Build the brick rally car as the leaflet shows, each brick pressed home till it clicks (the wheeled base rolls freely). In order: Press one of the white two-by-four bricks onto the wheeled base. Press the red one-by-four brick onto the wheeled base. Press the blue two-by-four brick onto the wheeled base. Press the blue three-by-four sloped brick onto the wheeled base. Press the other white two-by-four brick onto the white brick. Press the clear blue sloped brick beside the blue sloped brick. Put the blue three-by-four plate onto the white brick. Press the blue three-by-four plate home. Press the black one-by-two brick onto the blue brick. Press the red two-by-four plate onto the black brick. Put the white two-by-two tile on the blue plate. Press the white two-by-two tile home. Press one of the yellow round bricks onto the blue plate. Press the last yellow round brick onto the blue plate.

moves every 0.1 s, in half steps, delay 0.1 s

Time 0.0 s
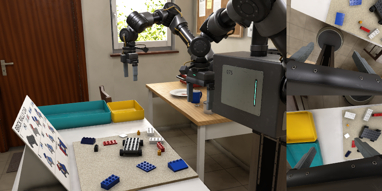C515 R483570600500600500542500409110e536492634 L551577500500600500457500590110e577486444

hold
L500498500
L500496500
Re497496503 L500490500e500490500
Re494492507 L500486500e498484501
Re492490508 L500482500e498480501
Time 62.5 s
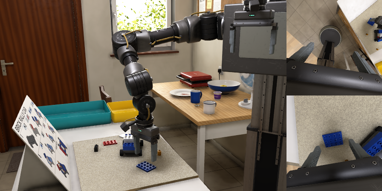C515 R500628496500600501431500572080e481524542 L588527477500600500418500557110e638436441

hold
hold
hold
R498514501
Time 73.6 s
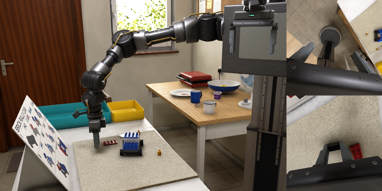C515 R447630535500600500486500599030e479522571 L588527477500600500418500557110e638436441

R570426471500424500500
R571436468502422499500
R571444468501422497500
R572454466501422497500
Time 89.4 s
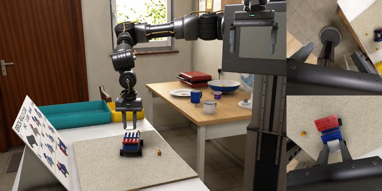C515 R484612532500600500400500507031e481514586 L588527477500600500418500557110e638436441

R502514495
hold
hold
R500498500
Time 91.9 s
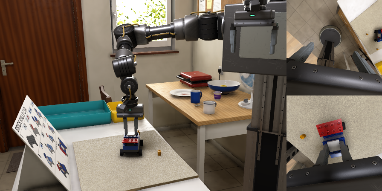C515 R485617530500600501400500506031e480517582 L588527477500600500418500557110e638436441

hold
hold
hold
R500498500
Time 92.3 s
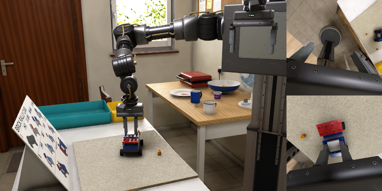C515 R485616530500600500400500506031e480516582 L588527477500600500418500557110e638436441

hold
hold
R499500503500502500500
hold
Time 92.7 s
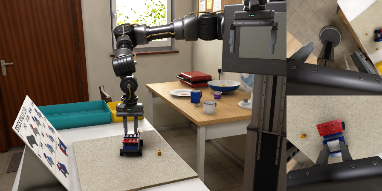C515 R484616530500600500400500506031e480516582 L588527477500600500418500557110e638436441

hold
R500504500
R500506500
R502506499
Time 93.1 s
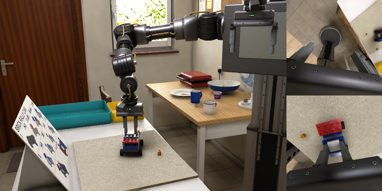C515 R484616531500600500400500507031e480516583 L588527477500600500418500557110e638436441

R504504498
R504502500
R504502500
R503504501
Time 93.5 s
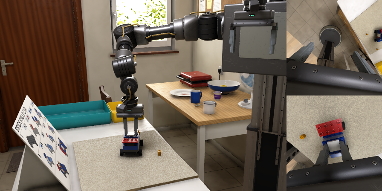C515 R485617530500600500400500507031e480517582 L588527477500600500418500557110e638436441

R500508500
R500508500
R500508500
hold
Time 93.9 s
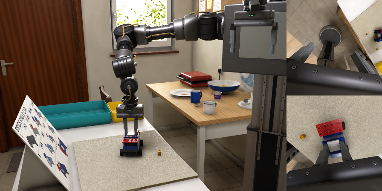C515 R485617530500600500400500506031e480517582 L588527477500600500418500557110e638436441

hold
hold
R501504502
R501500502500502500512
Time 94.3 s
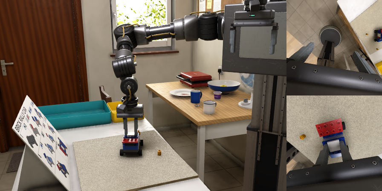C515 R485617530500600500400500506031e480517582 L588527477500600500418500557110e638436441

hold
hold
hold
R500498500
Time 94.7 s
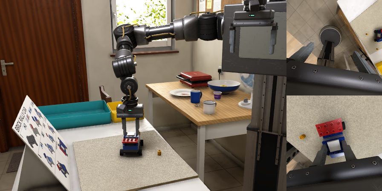C515 R485617530500600500400500507043e480517582 L588527477500600500418500557110e638436441

R500486500
R499476498
R499480498
hold
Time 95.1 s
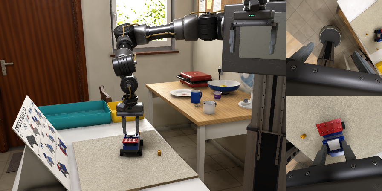C515 R484615530500600500400500507043e480516583 L588527477500600500418500557110e638436441

hold
R500502500499500498470
hold
R500500500500500500500
